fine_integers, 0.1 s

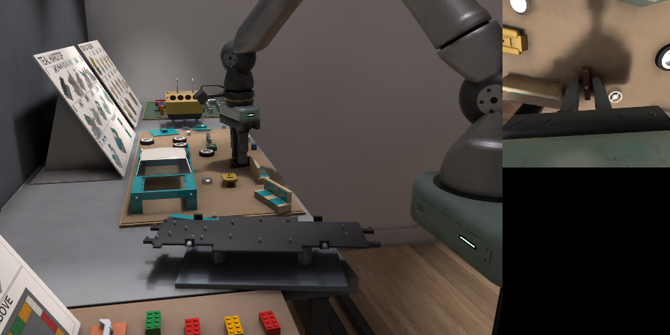R 431 -312 31, 0 0 -100, 31 -95 0, 20. Base. Camera 581 687 323, -17 -94 -30, -98 17 0
43128,-31227,3113,-30995,-4902,52,2043,0,0,0

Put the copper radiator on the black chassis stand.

43136,-31222,3115,-31000,-4894,48,43,0,-1,0
